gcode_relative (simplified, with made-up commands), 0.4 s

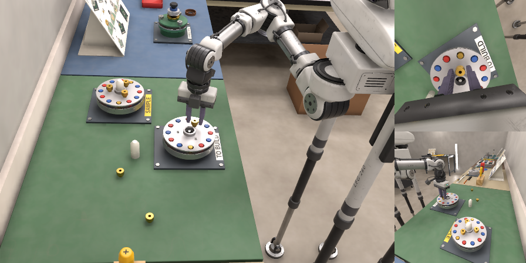R 617 -54 954, 0 0 -100, -95 30 0, 29. Base. Camera 743 895 1729, -11 -75 -65, -99 7 8

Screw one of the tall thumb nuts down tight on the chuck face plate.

G91 G1 X0.0 Y0.0 Z0.0 A0.0 B0.0 C34.3 S28.6
